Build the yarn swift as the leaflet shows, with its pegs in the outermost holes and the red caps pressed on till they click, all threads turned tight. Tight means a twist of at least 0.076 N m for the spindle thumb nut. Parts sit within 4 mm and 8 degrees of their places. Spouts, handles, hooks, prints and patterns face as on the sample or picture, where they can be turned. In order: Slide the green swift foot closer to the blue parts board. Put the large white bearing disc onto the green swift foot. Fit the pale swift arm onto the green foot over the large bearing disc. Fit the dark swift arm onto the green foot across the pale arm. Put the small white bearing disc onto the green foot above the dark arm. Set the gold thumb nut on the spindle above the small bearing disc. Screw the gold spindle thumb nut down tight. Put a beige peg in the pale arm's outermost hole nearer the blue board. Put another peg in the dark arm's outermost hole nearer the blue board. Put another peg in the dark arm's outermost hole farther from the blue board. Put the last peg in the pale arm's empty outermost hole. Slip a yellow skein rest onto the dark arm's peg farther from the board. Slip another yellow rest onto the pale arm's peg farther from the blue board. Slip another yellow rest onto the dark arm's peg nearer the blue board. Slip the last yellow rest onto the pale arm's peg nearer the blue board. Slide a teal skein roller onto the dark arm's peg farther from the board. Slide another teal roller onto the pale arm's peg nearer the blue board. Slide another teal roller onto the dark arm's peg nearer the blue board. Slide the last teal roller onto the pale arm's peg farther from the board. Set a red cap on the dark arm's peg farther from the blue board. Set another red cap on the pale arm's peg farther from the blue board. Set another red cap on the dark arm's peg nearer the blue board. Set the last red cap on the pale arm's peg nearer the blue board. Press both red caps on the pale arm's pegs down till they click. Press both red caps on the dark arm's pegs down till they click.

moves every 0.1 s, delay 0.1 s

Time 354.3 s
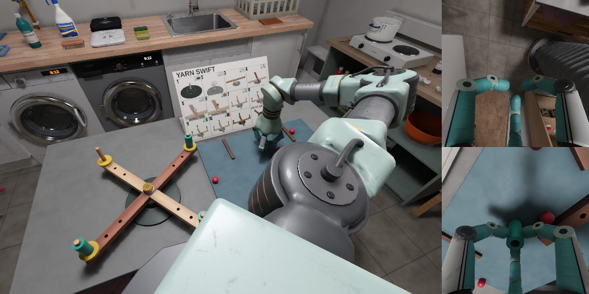C547 R540650390500600500558500419022t500480632i516509632m484509632e584562343 L381586203500600500547500588022t500519633i517490633m484491633e393532134 E439547

R500495499i494497497
R500490499
R498478498
R496465497t500503499
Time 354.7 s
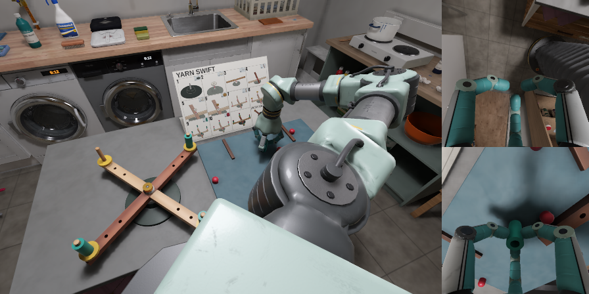C547 R540648390500600500558500419021t500481631i516509632m484509631e585561342 L381586203500600500547500588022t500519633i517490633m484491633e393532134 E439547

R487451496e503492498
R476442494
R462441492
R450446490
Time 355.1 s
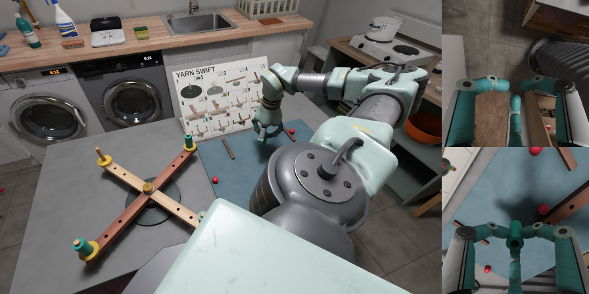C547 R537637390500600500558500419021t500481632i516509632m484509631e586559342 L381586203500600500547500588022t500519633i517490633m484491633e393532134 E439547

R440455488
R432464487
R428472485
R426478485
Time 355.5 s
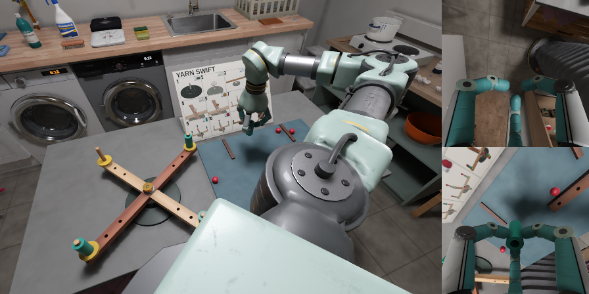C547 R521623387500600500558500419021t500481632i516509632m484509631e580556348 L381586203500600500547500588022t500519633i517490633m484491633e393532134 E439547

R425483484
R425486484
R424488484
R424489485500501501500
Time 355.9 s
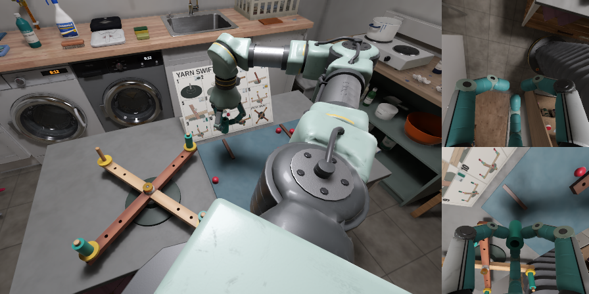C547 R496617382500600500558500419021t500481632i516509632m484509631e560553360 L381586203500600500547500588022t500519633i517490633m484491633e394532134 E439547

R424489485
R424489484e428491520
R424489484e427489516
R423489484
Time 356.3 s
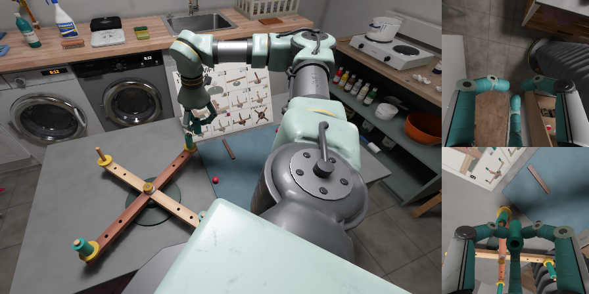C547 R476614378500600500558500418021t500481632i516509632m484509631e546552366 L381586203500600500547500588022t500519633i517490633m484491633e394532134 E439547

R424489485
R424488485
R424488485
R424489484i495496497m505497497
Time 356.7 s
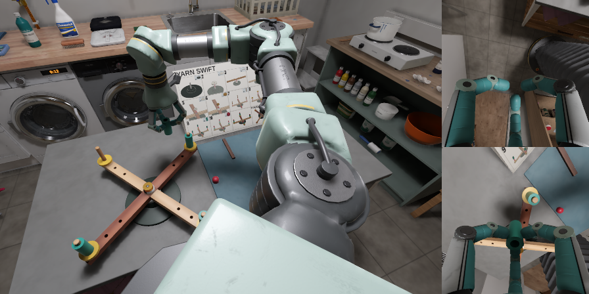C547 R453611374500600500558500418021t500481632i516509632m484509631e524548369 L382585203500600500547500588022t500519633i517490633m484491633e394532134 E439547

R424490484
R424490484
R424489485
R425489485
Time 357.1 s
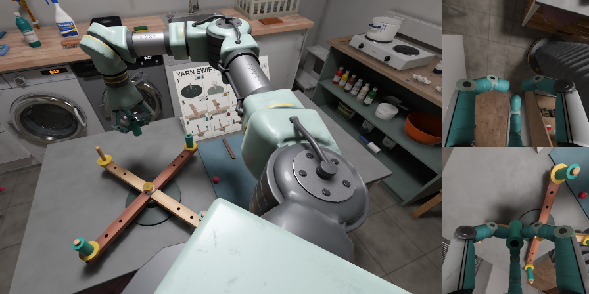C547 R430608370500600500558500418021t500480632i516508632m484508631e501546366 L382585203500600500547500588022t500519633i517490633m484491633e394532133 E439547

R430491486
R437495487
R451500489
R467505492
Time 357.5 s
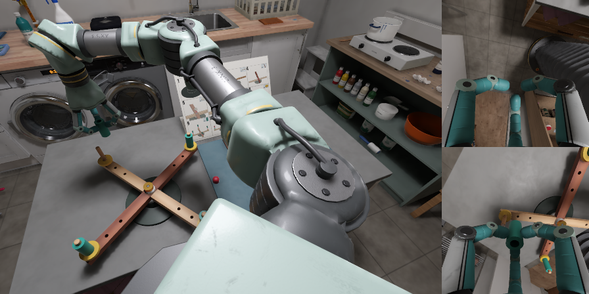C547 R408606366500600500558500418021t500480632i516508632m484508631e479545358 L382585203500600500547500588022t500519633i517490633m484491633e395532134 E439547

R482506496
hold
hold
R501500500500501500500
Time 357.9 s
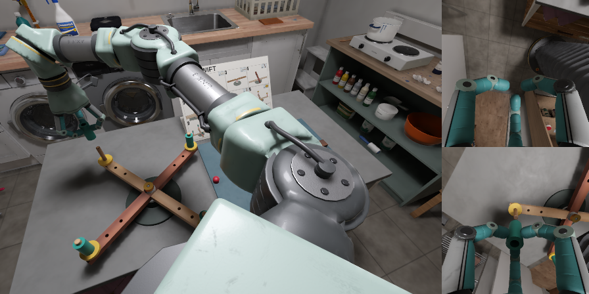C547 R399607364500600500558500418021t500480632i516508632m484508631e470546352 L382585203500600500547500588022t500519633i517490633m484491633e395532134 E439547

hold
hold
hold
R502505499
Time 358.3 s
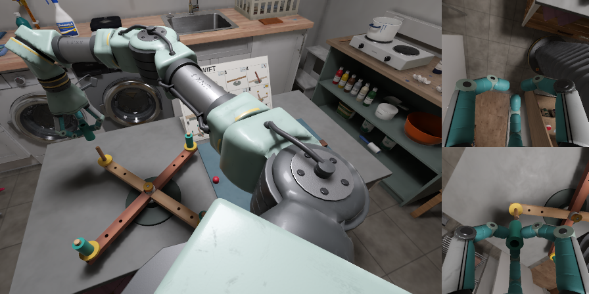C547 R399608364500600500557500418021t500480632i516508632m484508631e469546352 L382585203500600500547500588022t500519633i517490633m484491633e395532133 E439547

R503511498501500501500
R504520497502500502500
R505526497
R504525498502500502500
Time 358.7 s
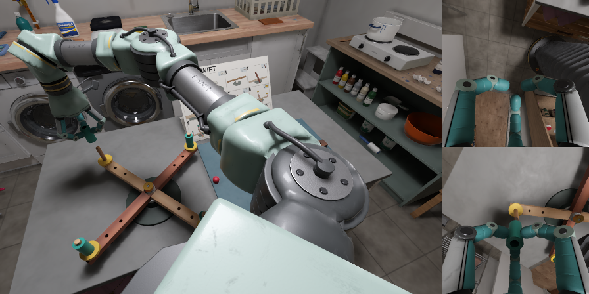C547 R399610364500600501557501418021t500480632i516508632m484508631e470548353 L382585203500600500547500588022t500519633i517490633m484491633e395532134 E439547

R503522499
R502516499
R502512499
R502507499
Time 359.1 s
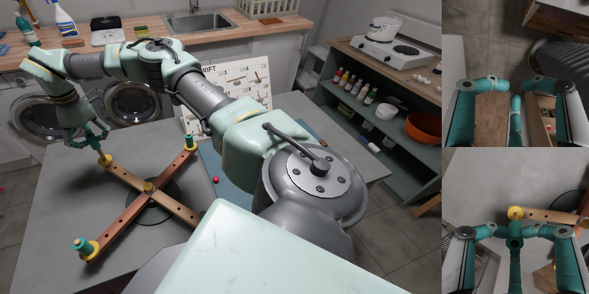C547 R400618363498600502557503418021t500480632i516508632m484508631e471552354 L382585203500600500547500588022t500519633i517490633m484491633e395532133 E439547

hold
hold
Rt500504498i495497498m505496497
hold
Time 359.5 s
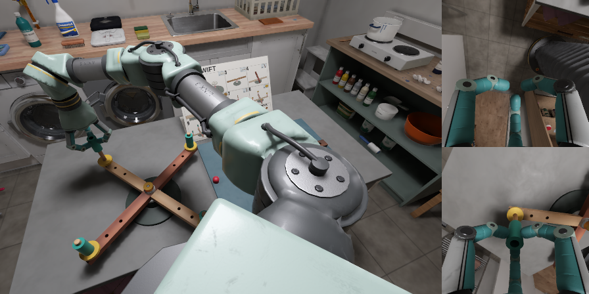C547 R400620363498600502557503418021t500480632i516508632m484508631e471554354 L382585203500600500547500588022t500519633i517490633m484491633e395532133 E439547

hold
hold
R502499500
R503499501
hold
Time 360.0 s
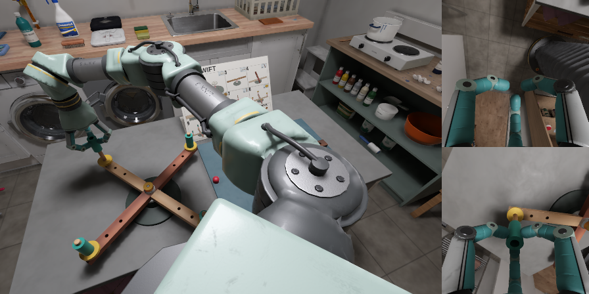C547 R400620363498600502557503418021t500480632i516508632m484508631e471554354 L382585203500600500547500588022t500519633i517490633m484491633e395532133 E439547

hold
hold
hold
R501505499
R501513499
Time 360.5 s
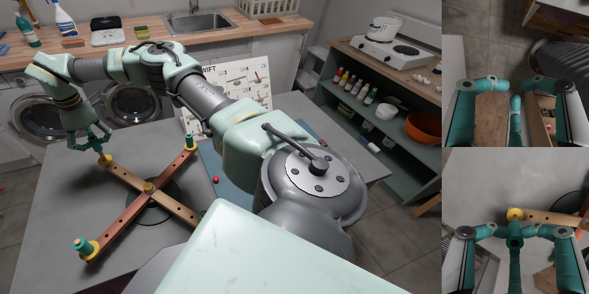C547 R400620364498600502557503418021t500480632i516508632m484508631e472554354 L382585203500600500547500588022t500519633i517490633m484491633e395532133 E439547

R501526500
R501534500
R501534501
R502528500
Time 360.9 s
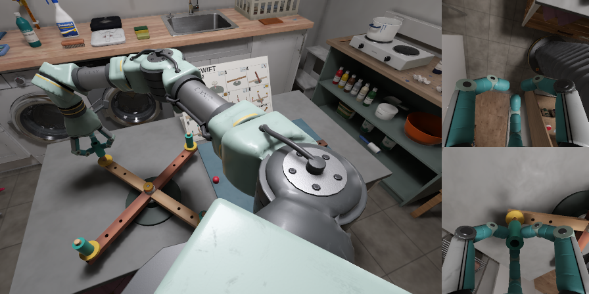C547 R400628364498600502557503418021t500480632i516508632m484508631e471557354 L382585203500600500547500588022t500519633i517490633m484491633e395532134 E439547

R502517500
hold
hold
Rm505498497
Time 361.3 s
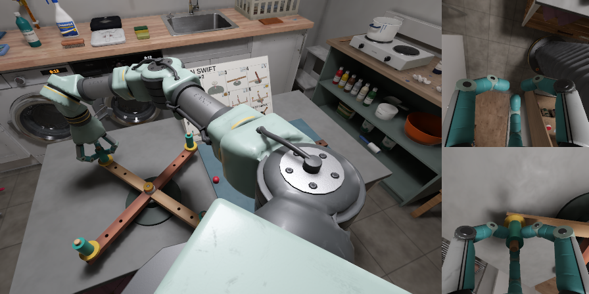C547 R400634364498600502557503418021t500480632i516508632m484508631e471562353 L382585203500600500547500588022t500519633i517490633m484491633e395532133 E439547

hold
hold
Rt500502499i497498499m503499499
Rt500499500i499500500m500499500
Rt500498500i501501500m499500500
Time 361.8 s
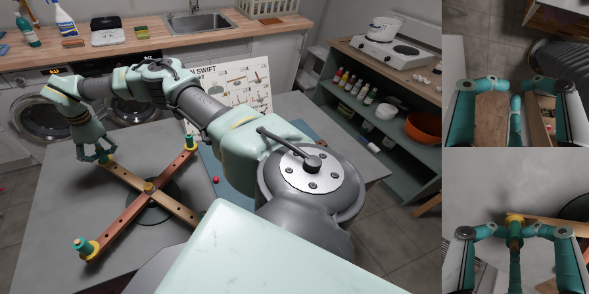C547 R400634364498600502557503418022t500480632i516508632m484508632e471562353 L382585203500600500547500588022t500519633i517490633m484491633e395532133 E439547

Rt500497500i503501500m498501500
Rt500497500i504502500m497502500
Rt500497500m497502500
Ri503502500m497502500
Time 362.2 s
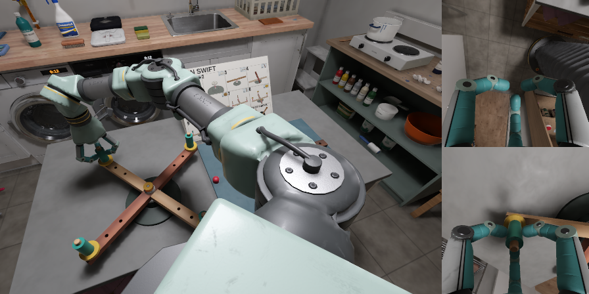C547 R400634364498600502557503418028t500477632i519510633m481509632e470562353 L382585203500600500547500588022t500519633i517490633m484491633e395532134 E439547

Ri502502500m498502500
hold
Rt500500501m499502501
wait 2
R502496499
R504490499500501500500
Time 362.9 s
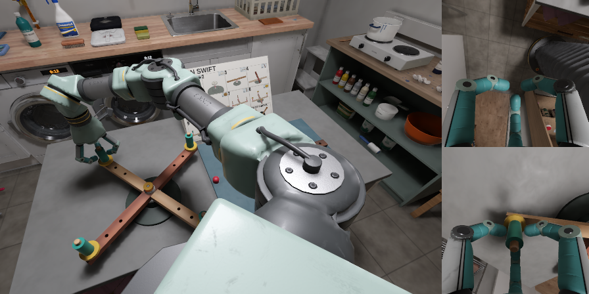C547 R400634364498600502557503418034t500475633i522512633m478513633e471562353 L382585203500600500547500588022t500519633i517490633m484491633e395532133 E439547

R511486497500505500500
R522485494500511500500
R535489491499518500500
R544494490499523500500
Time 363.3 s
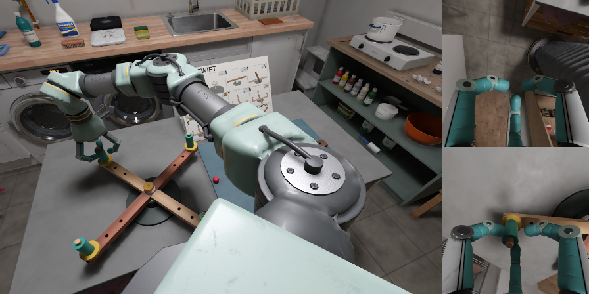C547 R403631363498600503552503415034t500475633i522512633m478513633e473560355 L382585203500600500547500588022t500519633i517490633m484491633e395532134 E439547

R550498489499526500500
R552501490499527500500
R553502490498527500500
R552503491498528500500
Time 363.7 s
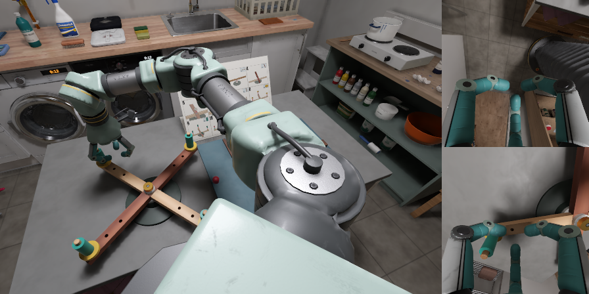C547 R419630360498600502525503403034t500475633i522512633m478513633e490560363 L382585203500600500547500588022t500519633i517490633m484491633e394532133 E439547

R552503491498528499500
R551502493499528499500
R552502493499528499500
R552502495499528499500
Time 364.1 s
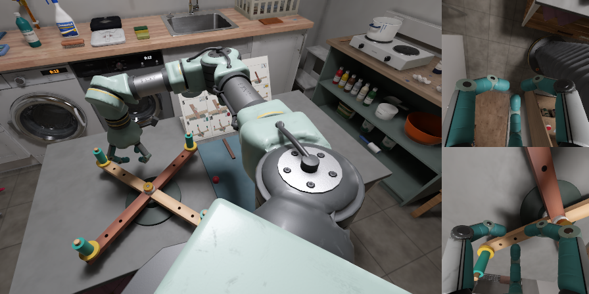C547 R434631357499600501496501400034t500475633i522512633m478513633e504562367 L382585203500600500547500588022t500519633i517490633m484491633e394532133 E439547

R552502495499528499500
R551503496499528500500
R551503497499528500500
R551502499500528500500
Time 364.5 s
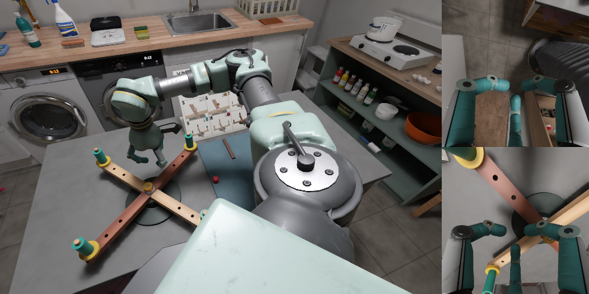C547 R449632356500600500467500405034t500475633i522512633m478513633e518563368 L382585203500600500547500588022t500519633i517490633m484491633e394532134 E439547

R551502500500528500500
R550502500500527500500
R550503501500527500500
R550503502499527500500
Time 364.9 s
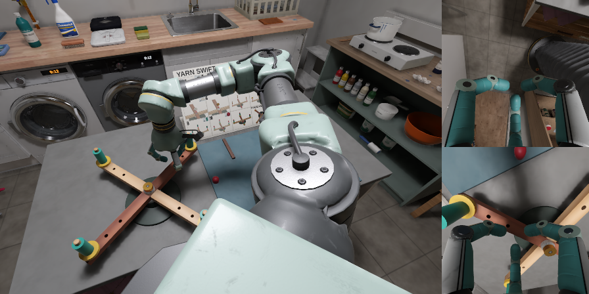C547 R462633356500600500445500417034t500475633i522512633m478513633e529563368 L382585203500600500547500588022t500519633i517490633m484491633e394532134 E439547

R542501502500524500500
R529500501
hold
R505499500
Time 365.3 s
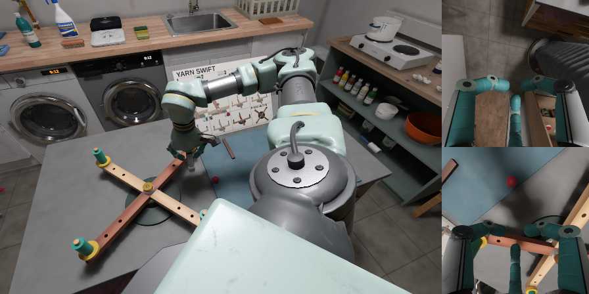C547 R474634357500600500427500432034t500475633i522512633m478513633e542561366 L381585203500600500547500588022t500519633i517490633m484491633e394532134 E439547

hold
hold
hold
R515500501500508500500
